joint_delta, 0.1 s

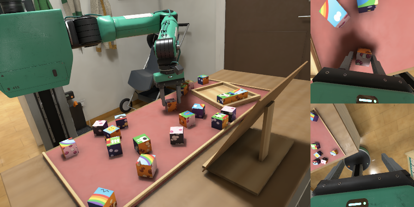R joints 115 45 -89 107 -67 102 -115, 516 -199 329, 0 0 -100, 0 -100 0, 110. L joints 99 91 -112 126 80 -76 21, 407 453 44, 6 -1 -100, -27 -96 0, 52. Torso joints 589. Base. Camera 1077 72 385, -83 38 -41, 46 88 -11

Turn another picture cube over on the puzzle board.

R501501501501501500501500 L499475504485518464505500 B500500500
